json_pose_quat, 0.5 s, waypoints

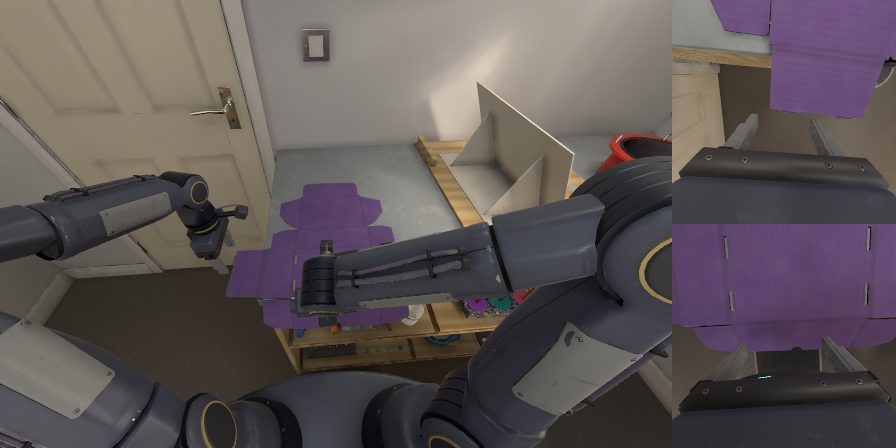R 284 -3 29, 28 1 -96, 2 -100 0, 108. L 445 249 21, 0 -5 -100, -100 0 0, 75. Base. Head -4 48. Camera 51 -5 560, 67 -5 -74, -8 -100 0
{"right": {"position": [0.284, -0.003, 0.029], "rotation": [0.001, -0.990, -0.009, -0.140], "gripper": 0.108}, "left": {"position": [0.445, 0.249, 0.021], "rotation": [0.019, 0.708, -0.705, 0.020], "gripper": 0.075}, "base": [0.000, 0.000, 0.000], "head": [-0.077, 0.836]}

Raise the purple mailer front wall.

{"right": {"position": [0.364, -0.061, 0.050], "rotation": [-0.010, -0.990, -0.115, -0.077], "gripper": 0.031}, "left": {"position": [0.476, 0.222, 0.050], "rotation": [0.007, 0.774, -0.634, -0.004], "gripper": 0.000}}
